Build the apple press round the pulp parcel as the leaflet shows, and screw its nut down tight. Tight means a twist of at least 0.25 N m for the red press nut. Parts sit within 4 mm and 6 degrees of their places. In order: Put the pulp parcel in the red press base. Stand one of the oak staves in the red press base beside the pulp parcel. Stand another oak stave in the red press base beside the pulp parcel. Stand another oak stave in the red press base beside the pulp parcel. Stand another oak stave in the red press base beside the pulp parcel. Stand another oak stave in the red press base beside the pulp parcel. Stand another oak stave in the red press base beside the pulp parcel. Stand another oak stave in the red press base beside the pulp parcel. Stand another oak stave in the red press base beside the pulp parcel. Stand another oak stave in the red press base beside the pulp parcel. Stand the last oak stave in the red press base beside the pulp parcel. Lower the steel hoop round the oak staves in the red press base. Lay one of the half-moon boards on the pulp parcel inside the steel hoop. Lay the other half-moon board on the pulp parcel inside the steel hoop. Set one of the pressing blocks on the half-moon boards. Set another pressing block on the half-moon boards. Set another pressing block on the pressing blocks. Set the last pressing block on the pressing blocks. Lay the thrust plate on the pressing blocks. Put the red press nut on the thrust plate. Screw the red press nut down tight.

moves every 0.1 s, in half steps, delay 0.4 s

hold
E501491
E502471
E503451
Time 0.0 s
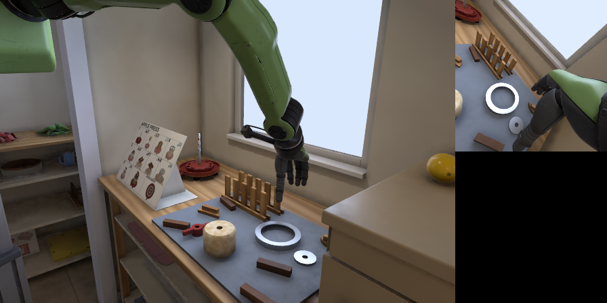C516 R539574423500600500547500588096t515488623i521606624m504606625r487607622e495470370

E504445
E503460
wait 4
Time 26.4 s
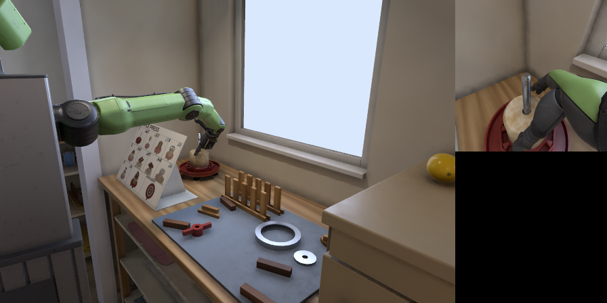C516 R469598598449585515527499596096t515488623i523605625m506606625r490540566e467532503

hold
hold
hold
hold
hold
hold
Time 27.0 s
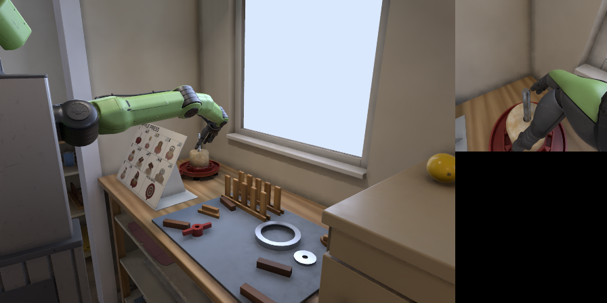C516 R469592598447584512521499598096t515488623i523605625m506606625r490540566e466530504

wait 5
Ri499501499m500493500
Ri496501499m499467495
Ri494502499m499444473
Ri494503498m500449457
Ri496503498m502472460
hold
Ri499501500m500497492
Rm500499495
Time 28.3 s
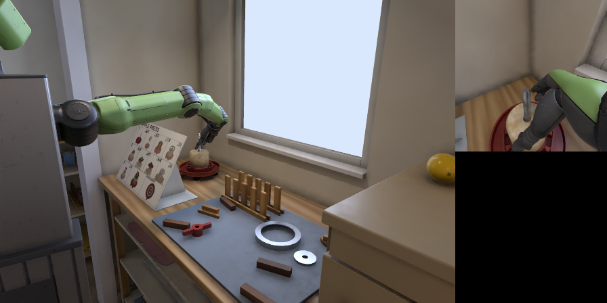C516 R469592598447584512521499598084t515488623i520602625m504572618r490540566e466530504

Rm500500496
B500500499
B500500492
B500500481
B500500468
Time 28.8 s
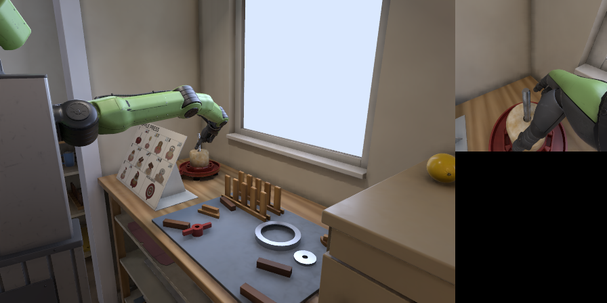C516 R469592598447584512521499598072t515488623i515606623m506543577r490540566e466530504

R504500498 B500500457
B500500446
R504498497 B500500437
B500500429
B500500424
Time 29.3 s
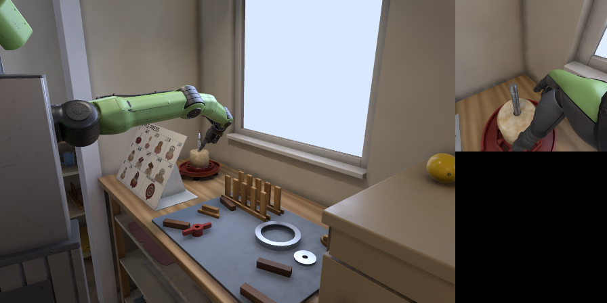C516 R478592593448584514525499597072t515488623i515606624m506544575r490540566e470530500

R502500499 B500500420
R500500500500502500500 B500500419
R500500500 B500500419
B500500421
B500500425
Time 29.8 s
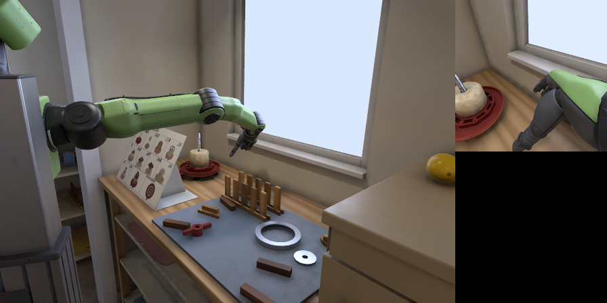C516 R517592564452584526547499588072t515488623i515606624m506544575r490540566e488530475

B500500432
B500500439
R497498503 B500500448
R497498503 B500500459
B500500471
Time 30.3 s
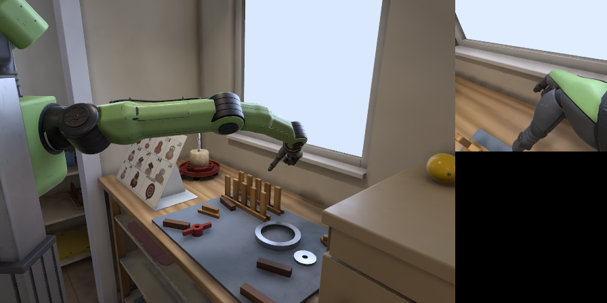C516 R554592517462584539571499571072t515488623i515606624m506544575r490540566e501530440

R499500504 B500500483
R498500506
R496500505500498500500
hold
hold
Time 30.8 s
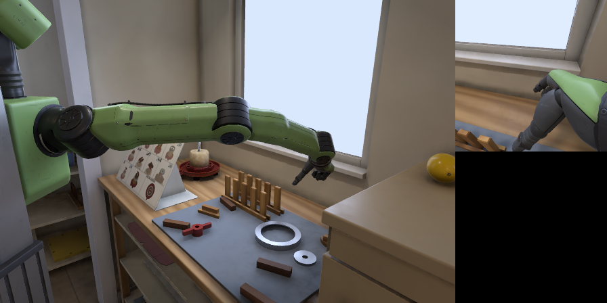C516 R570592484469584545582499558072t515488623i515606624m506544575r490540566e504530417

hold
hold
hold
R500494500
R500482500e500482500
R499464502e500466500
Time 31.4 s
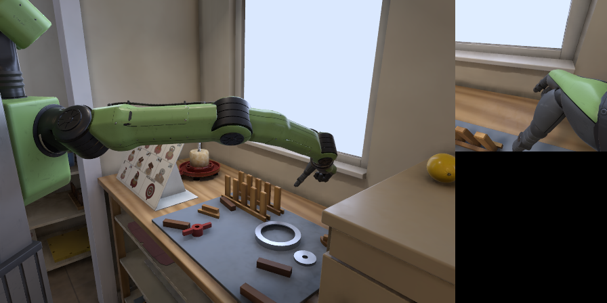C516 R570592483469584545582499557072t515488623i515606624m506544575r490540566e504530416

R497450500e500454500
R497442500e500450503
R498444499e500452503
R497452500e500454500
R497458500e500456500
R497464500e500458497
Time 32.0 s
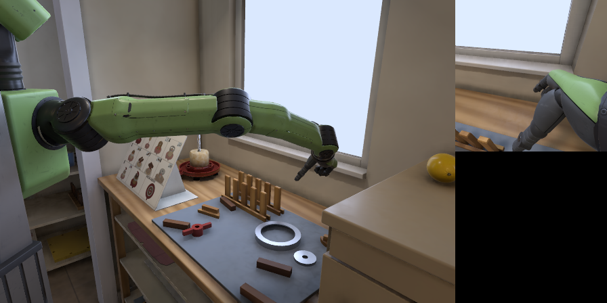C516 R570586483469584545582500558072t515488623i515606624m506544575r490540566e504524416

R498478499e500472497
hold
hold
hold
hold
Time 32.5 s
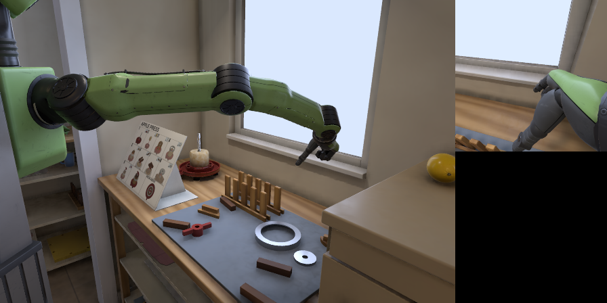C516 R570573483469584545582500558072t515488623i515606624m506544575r490540566e504512416

hold
hold
R495520530505506485500t500504501i500498500
R487540558508512472500t500516502i500490502
R475542566510514467500t500517501i500488501
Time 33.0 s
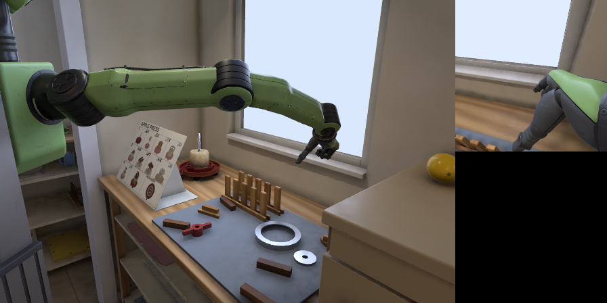C516 R570573483469584545582499557072t515488623i515606624m506544575r490540566e504511416

R469532558509516465500t500514501i500485501
R464522548509518465500t500511500i500487500
R459514538508520467500t500514500i500487500
R455506530505520467500t500513500i500488500
R451502523502522470500t500511500i500488500
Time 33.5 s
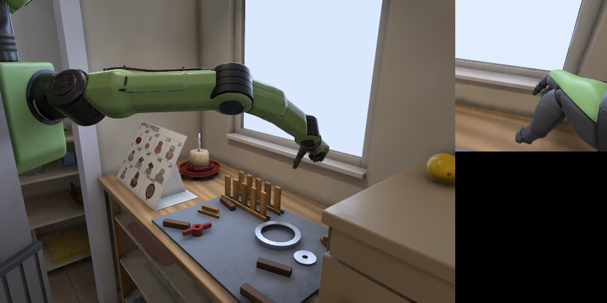C516 R568579493488585551584481551051t515503624i515594625m506543575r490540566e504512413

R445498518498526472500t500509500i500488500
R439496519494528476500t500501500i500496500
R431498525486528483500t500506499i500492499m500500499r500500499
R425500535480526493500t500502500i500497500m501500500r499500500
R421504548472520505500t500507499i500493499m500500499r500500499
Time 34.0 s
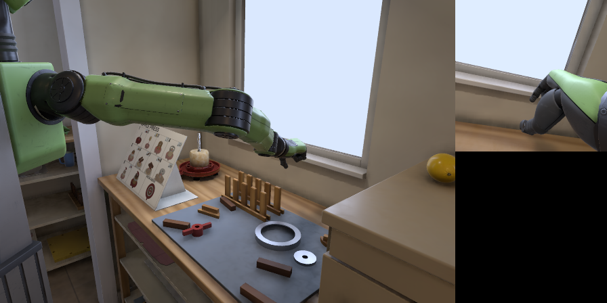C516 R557582502522581554583455534024t515520625i515575625m506543574r490540566e502524405

R426510555470510514500t501516496i502484496m500500497r500500497
R436516556469502518500t500503499i500497499m499500500r501500500
R447520552467496519500t500496501i499505501r500500501
R454524550467490519500m500500502
R455526551470484519500
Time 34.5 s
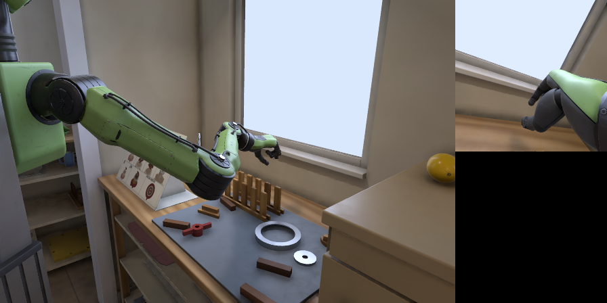C516 R539582509537587533586454524012t515528624i516565625m506543574r490540565e492561411

R457526553471480518500
R457524553473478516500
R454520553475476513500
R455514549480474511500
R470508532488484508500
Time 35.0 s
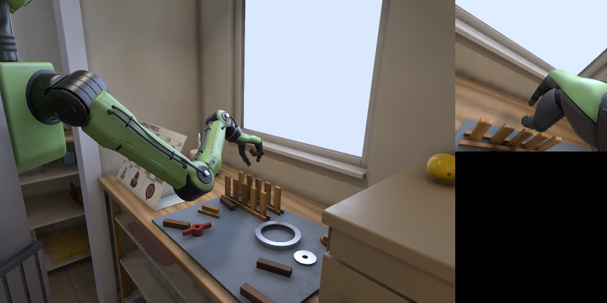C516 R525589522521597509589478540013t515527624i515566625m506543574r490540566e479575438

R487502512495494503500
hold
hold
hold
hold
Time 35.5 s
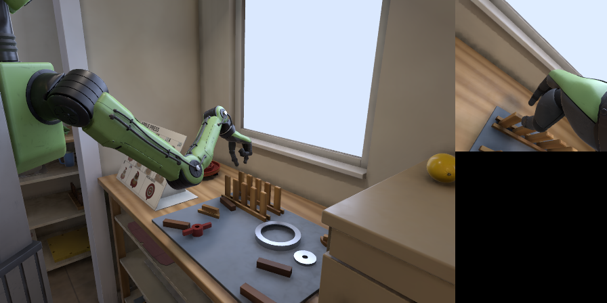C516 R515593532510599494581495558014t515527624i515567625m506543574r490540566e470575456

R500502500
R503502500
hold
hold
hold
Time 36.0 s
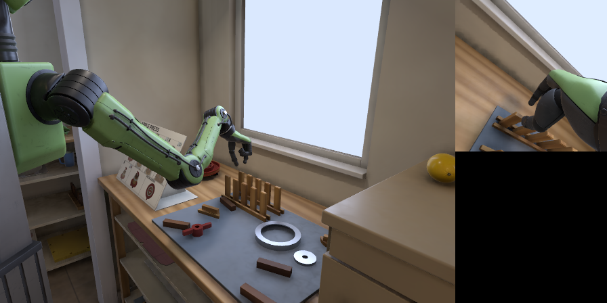C516 R515593532510599494581495559014t515527624i515567625m506543574r490540566e470575456

R500520497
R501538496501498498500
R500544497
R498534499t500503500i500497500
R499526502502500501500t500504499
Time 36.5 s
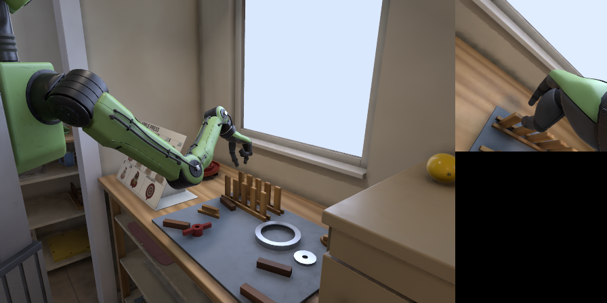C516 R515593532511599494581495558014t515527624i515567625m506543574r490540566e470575456

R500522500t500503500i500498500
R500512500t500503499i500498499
Rt500506499i501494499m500500498r500500498
Rt499500500i500499500m500500501r500500501
Rt500503499i500497499m500500499r500500499
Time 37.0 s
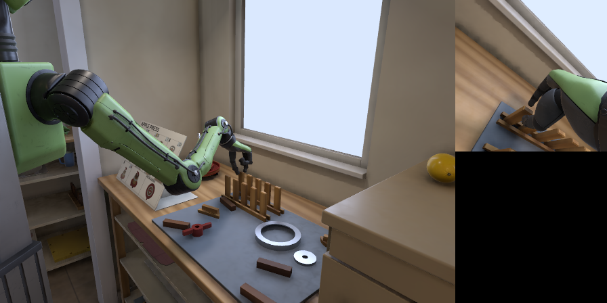C516 R515602532510599495580495559010t515529624i515564625m506543574r490540566e469578453

Rt500501501i500499501m500500501r500500501
Rt500502501
Ri500499501
Rt500504500i500496500
Rt500505500i500495500
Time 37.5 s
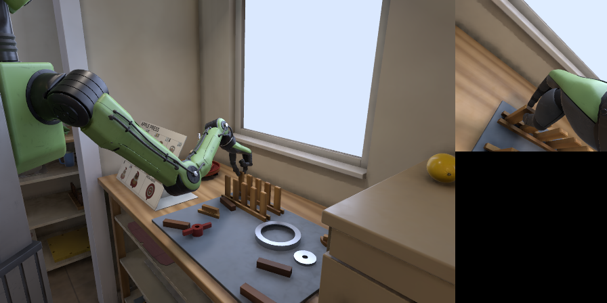C516 R515603532510599495580495559005t515532623i516561625m506543574r490540566e468578452

Ri500495500
Rt500502499i500497499
Rt500507497i501493497m500500498r500500499
Rt501511496i502489496m500500497r500500497
Ri502490496m500500497
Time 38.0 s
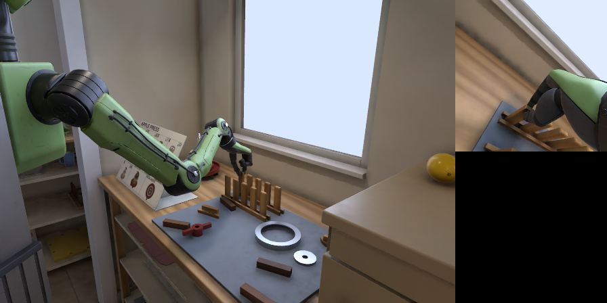C516 R515603532510599495580495559000t515536625i516558626m506543574r490540566e468578452

Rt501512496i502489496m500500497r500500497
Rm500500497r500500497
Rm500500497
Rm500500497r500500497
R500492500
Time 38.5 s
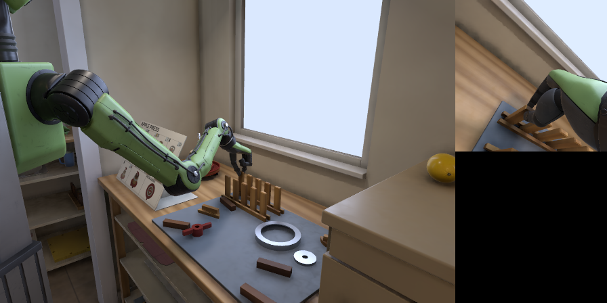C516 R515603532510599495580495559000t515536624i516557625m506543571r490540563e468578452

R499476502m500500497r500501497
R499450502500502500500
R502424501498502499500m500500497r500501498
R511406502498502499500
R524398503500504497500
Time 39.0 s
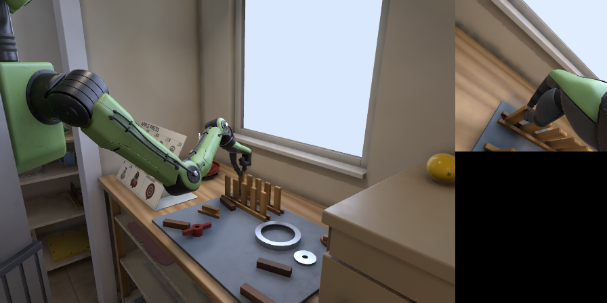C516 R515602532511599495580495559000t515537624i516557625m506544567r490540559e468578452

R537398503500504497500t502511496m500501499r500501499
R550402501500504497500
R559406499500506497500
R565410493500506497500
R569414488501508498500
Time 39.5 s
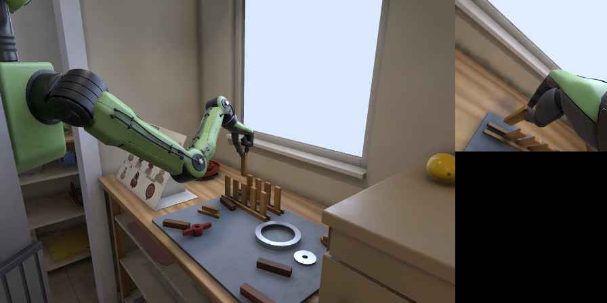C516 R519581533512599494582493557000t515537624i516557625m506544564r490542557e472571458

R574420482501508498500
R582432473503510500500
R588450463503512500500
R573468465502510501500
R537486482
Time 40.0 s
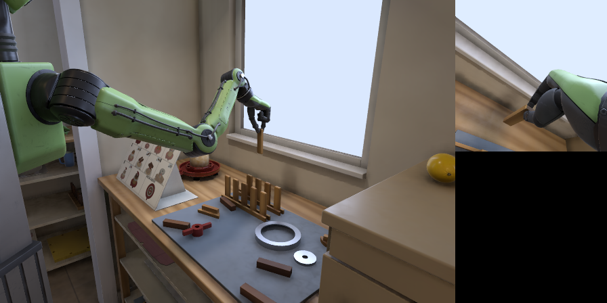C516 R535557532513599494585492552000t515537624i516556625m507545563r490543556e480554466

hold
R496500502500500497500
R497500500
hold
B500500503
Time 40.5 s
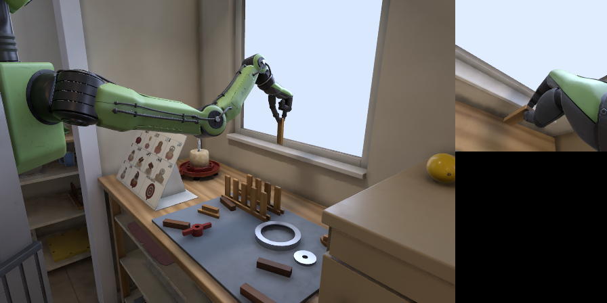C516 R551548525511599494588493546000t515537624i516557625m507545563r490543556e486540467

B500500511
B500500525
R496500504 B500500539
B500500551
B500500560
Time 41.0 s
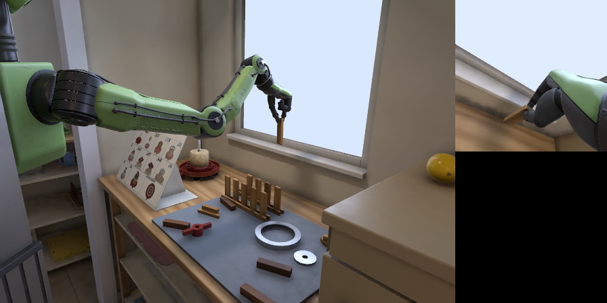C516 R550548526513599494588492546000t515537624i516557625m507545563r490543556e486541466

R497498500 B500500569
R497498500500500500500 B500500575
B500500579
R497500502 B500500579
B500500578
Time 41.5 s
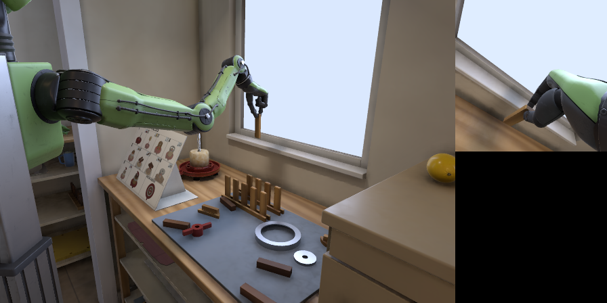C516 R529548554513599496579492561000t515537624i516557625m507545563r490543556e477541482

B500500574
B500500569
B500500561
B500500550
R502498499 B500500538
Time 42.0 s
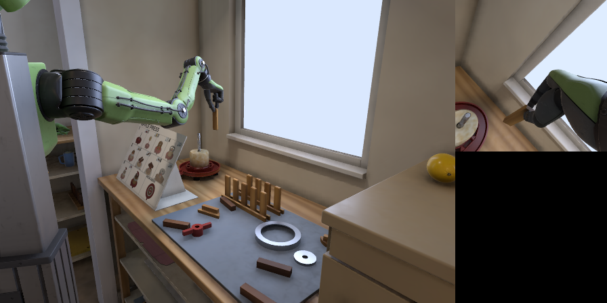C516 R483548592514599500559492580000t515537624i516557625m507545563r490543556e453541508

R504498499 B500500525
R504498499 B500500512
R504498499
hold
hold
